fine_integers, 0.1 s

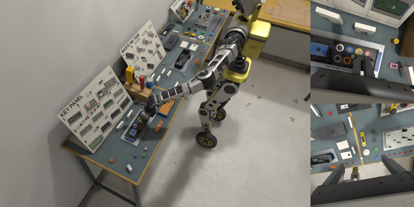R 400 -301 1131, 0 0 -100, 0 -100 0, 110. L 392 679 883, 34 0 -94, -1 -100 -1, 9. Base. Camera 27 1329 1960, 25 -57 -78, -90 -43 2
39965,-30054,113115,-31405,4,-1,11000,39212,67886,88282,-30900,160,-5461,931,0,0,0

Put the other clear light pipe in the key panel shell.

39975,-30025,113104,-31409,5,5,11000,39221,67890,88185,-30958,150,-5345,2431,-2,-1,0
